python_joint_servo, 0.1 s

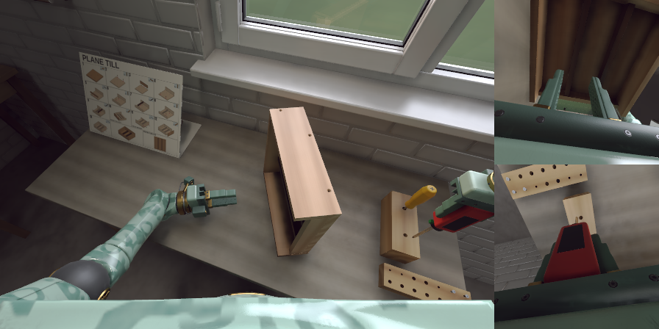R joints 95 93 -115 119 103 -83 71, 301 -450 235, 0 2 -100, 33 94 1, 42. L joints 20 10 -23 46 144 -90 -5, 412 43 102, 12 -99 1, -1 1 100, 38. Torso joints 437. Base. Head 0 55. Camera 109 0 704, 57 0 -82, 0 -100 0
right.servo_j([1.658, 1.623, -2.001, 2.075, 1.802, -1.448, 1.238])
right.gripper.move(0.042)
left.servo_j([0.349, 0.173, -0.399, 0.810, 2.509, -1.570, -0.092])
left.gripper.move(0.038)
torso.move(0.437)
base.move(0.000, 0.000, 0.000)
head.move(0.000, 0.960)

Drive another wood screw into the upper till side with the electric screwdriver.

right.servo_j([1.652, 1.760, -1.968, 2.126, 1.807, -1.497, 1.171])
right.gripper.move(0.032)
left.servo_j([0.347, 0.174, -0.399, 0.813, 2.508, -1.569, -0.092])
head.move(-0.002, 0.960)
